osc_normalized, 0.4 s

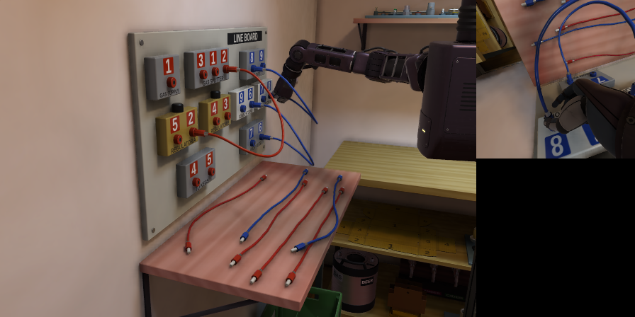R 500 -628 285, 44 -80 -42, 9 50 -86, 13, tips 12 22 104, 13 57 106, 5 37 62, -8 34 55, -18 32 50. Base. Camera 298 962 547, 21 -93 -30, -98 -22 0

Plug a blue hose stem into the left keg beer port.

[-0.415, 0.126, 0.006, 0.147, -0.052, -0.389, 0.68, 0.000, 0.000, 0.000, 0.000, 0.000, 0.000, 0.000, 0.000, 0.000, 0.000, -0.007, 0.005, 0.000, 0.000, 0.000, 0.000, 0.000, 0.000]
